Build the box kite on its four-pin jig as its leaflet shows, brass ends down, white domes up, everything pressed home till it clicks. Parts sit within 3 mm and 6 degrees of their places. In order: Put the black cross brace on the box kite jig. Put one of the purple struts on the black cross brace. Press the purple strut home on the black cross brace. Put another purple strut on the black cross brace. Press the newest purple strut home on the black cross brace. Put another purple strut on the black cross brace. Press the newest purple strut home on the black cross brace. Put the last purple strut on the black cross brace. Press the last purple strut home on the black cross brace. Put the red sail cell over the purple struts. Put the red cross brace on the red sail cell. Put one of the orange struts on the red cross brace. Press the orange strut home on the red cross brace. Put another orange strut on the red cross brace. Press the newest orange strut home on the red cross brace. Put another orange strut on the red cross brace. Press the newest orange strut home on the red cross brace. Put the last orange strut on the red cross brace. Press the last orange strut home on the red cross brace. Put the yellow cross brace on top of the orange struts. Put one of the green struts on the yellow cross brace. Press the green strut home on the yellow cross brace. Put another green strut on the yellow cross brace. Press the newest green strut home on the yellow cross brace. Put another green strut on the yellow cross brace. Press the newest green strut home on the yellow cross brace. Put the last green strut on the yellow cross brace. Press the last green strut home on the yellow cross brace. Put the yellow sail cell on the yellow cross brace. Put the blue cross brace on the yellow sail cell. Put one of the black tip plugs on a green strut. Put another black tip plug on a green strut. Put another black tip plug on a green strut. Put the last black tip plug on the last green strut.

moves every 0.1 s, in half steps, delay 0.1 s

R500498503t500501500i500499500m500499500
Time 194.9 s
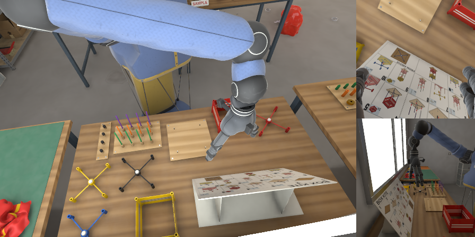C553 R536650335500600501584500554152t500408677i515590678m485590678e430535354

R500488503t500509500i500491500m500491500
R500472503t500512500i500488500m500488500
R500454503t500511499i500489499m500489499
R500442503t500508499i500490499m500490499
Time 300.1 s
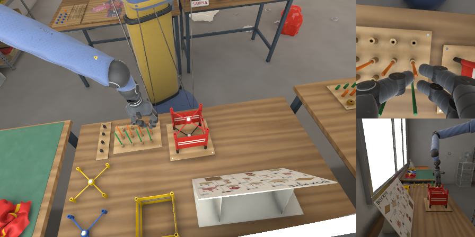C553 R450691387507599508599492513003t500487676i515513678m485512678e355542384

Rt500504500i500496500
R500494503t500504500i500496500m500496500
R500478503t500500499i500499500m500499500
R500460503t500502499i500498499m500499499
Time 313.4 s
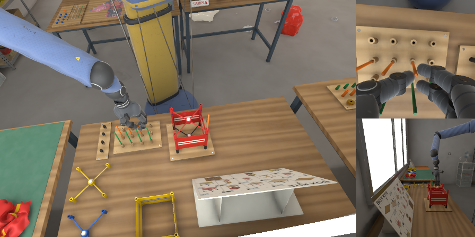C553 R437690385507599507599492513000t500489677i515510679m485510678e344540390

Rt500502499i500498499m500499499
Rt500504497i500496497m500498498
Rt500505497i500495497m500498498
R502494504t500506498i500494498m500497499
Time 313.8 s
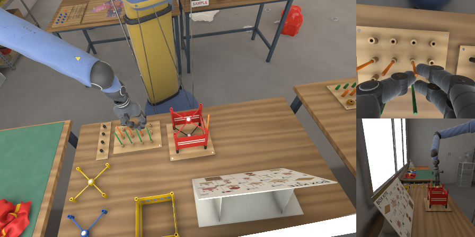C553 R437690385507599507599492513000t500490676i515509678m485507677e344540390

R502478504
R500460503t500504499
R499446502
R503436502t500504498
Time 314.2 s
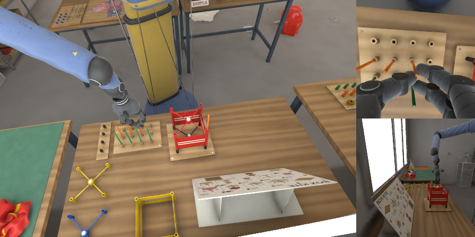C553 R437682385508599507599491513000t500491676i515509678m485506676e341538392

R522424507e497474500
R545414508e514470488
R562416511e533472478
R574420516e546474471
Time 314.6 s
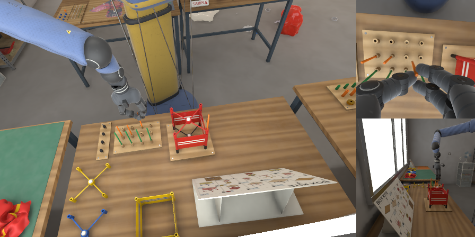C553 R445667386508599506599491513000t500491676i515509678m485506676e343532390

R577422515e555472467
R577424515e558470469
R579428517e561472469
R583434518e569474468
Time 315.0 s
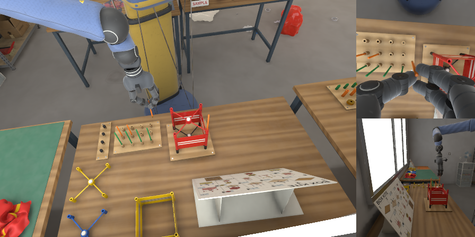C553 R462651390508599507599492513000t500491676i515509678m485506676e356525383

R592444517e581474465
R597456519
R603472521
R603486521
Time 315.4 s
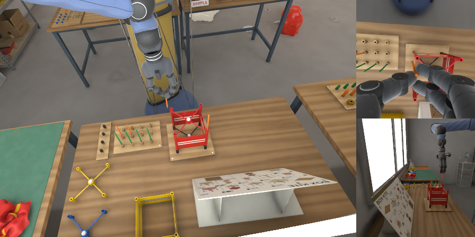C553 R482642393507599507599492513000t500491676i515509678m485506676e376520375

R606490521e604496473
R605492519e607492478
R603492521
R595494519
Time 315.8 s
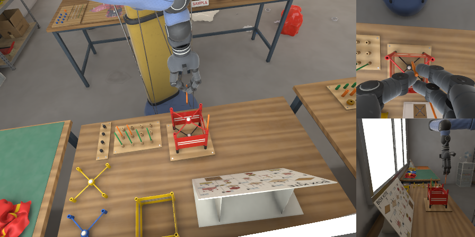C553 R505641397507599507599492513000t500491676i515509678m485506676e400519370

R568508514
R537520509
R513516506
hold
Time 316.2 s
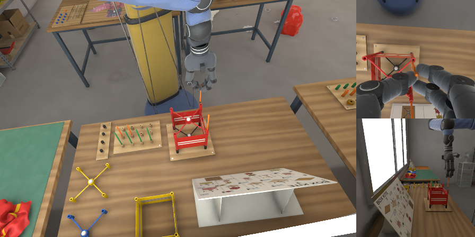C553 R515644398507599507599492513000t500491676i515509678m485506676e410522369

hold
hold
hold
R502502501503500500500
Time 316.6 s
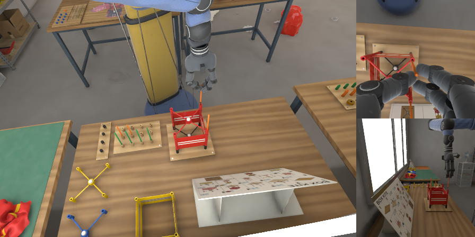C553 R515644398508599507599492513000t500491676i515509678m485506676e410522369

R502506501
R499510502504500498500
R500510503504500498500
R500508503503500500500
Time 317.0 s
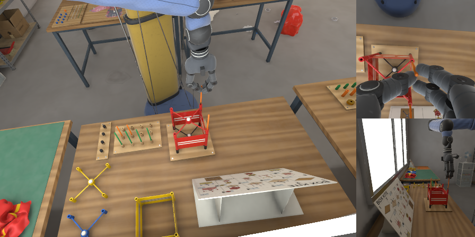C553 R515646398508599511599490512000t500491676i515509678m485506676e408524369

R503506502
R502508501
R500508503t500503499i500493497
R500508503e498500499
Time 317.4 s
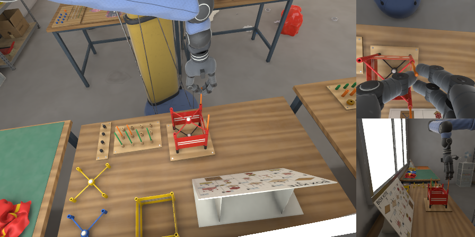C553 R515648398508599511599491512000t500491676i515509678m485506676e409526369

R500508503e498502499
hold
hold
hold
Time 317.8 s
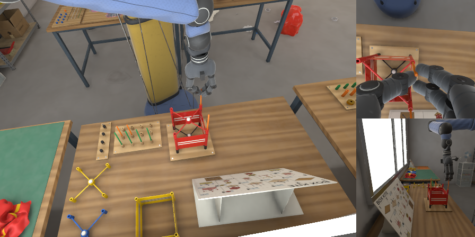C553 R515650398508599511599490512000t500490676i515509678m485506676e409525369

hold
R502500504t500503499i500495498
Rt500501499i500498499
R500500503t500499500i500501500m500501500
Rt500498500i500502500m500503500
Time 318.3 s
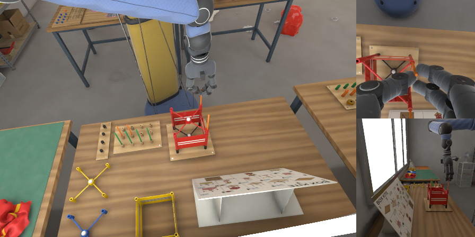C553 R515650398508599511599490512000t500489676i515510678m485506676e410526369

Rt500497500i500503500m500504500
R500494503t500495500i500504500m500505500
R500482503t500493500i500507500m500508501
R502468504i500505500m500507501
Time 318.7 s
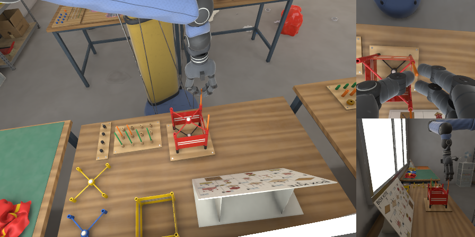C553 R515649398508599511599490512006t500484677i515514678m485511677e409525369

R506458502m500506501
R512460502m500503501
R523476500
R528490500
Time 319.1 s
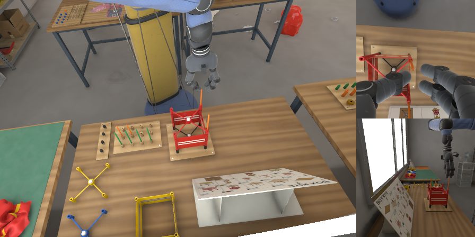C553 R517642398508599511599490512013t500481677i515517678m485517678e410522369

R520498498
R507498501
hold
hold
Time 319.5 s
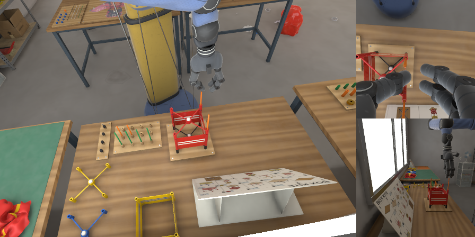C553 R520642397508599511599491512014t500481677i515517678m485517678e413522369

hold
R501498506
R499502517
R499504527
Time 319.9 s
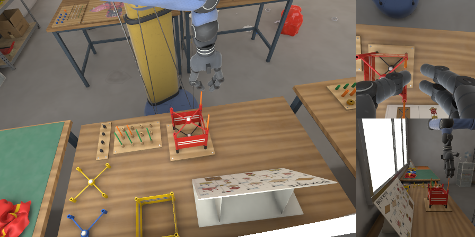C553 R519642398508599511599490512014t500481677i515517678m485517678e413522369

R498506522
R500506510
R500508503
R500508503
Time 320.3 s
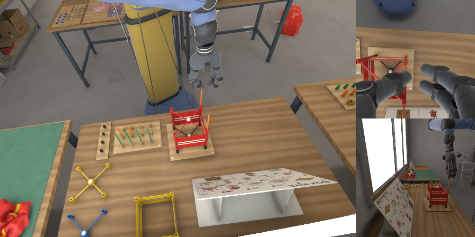C553 R519643401508599511599490512012t500483676i515517678m485517678e413523369

hold
Rt500496502
hold
Rt500494503
R499506504
Rt500493503
Rt500493503
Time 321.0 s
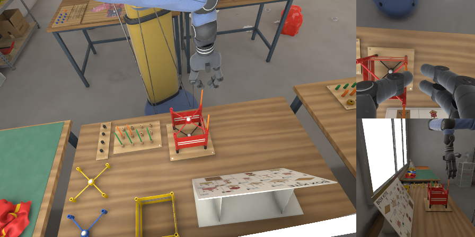C553 R519644401508599511599491513011t500484675i515517678m485517678e413523369

Rt500492504
Rt500492504
Rt500491504
R500498503500500500500
R500498503
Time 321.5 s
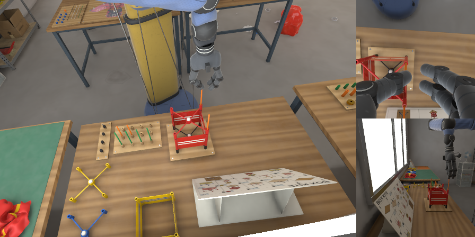C553 R519643401508599511599491513013t500481677i515517678m485517678e414523369

R500496503t500498500
R499476504t500503498
R496460505t500504498
R467468497t500504498
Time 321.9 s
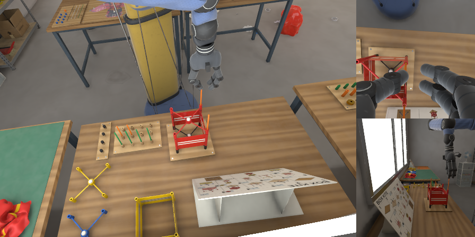C553 R519641401508599511599491512017t500478678i515517678m485517678e412521369

R431488491e425496507
R407510485e403502510
R400526484
R403536484499500502500
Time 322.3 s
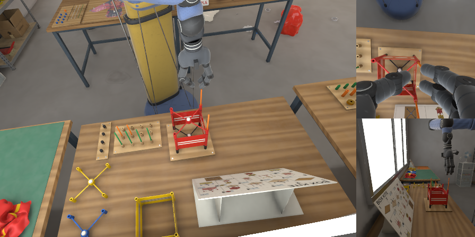C553 R504640398508599510599491513014t500481676i515517678m485517678e394521371

R406540486
R407538485e404522524
R403540487e404518528
R403540487497500500500e404522531
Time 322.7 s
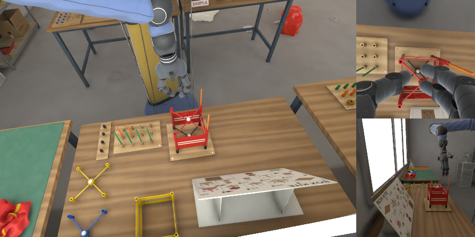C553 R483649394508599510599491513014t500481676i515517678m485517678e374526376

R404540485e409520535
R404544485e410522539
R404540485e416518541
R404540485499500502500e417518544
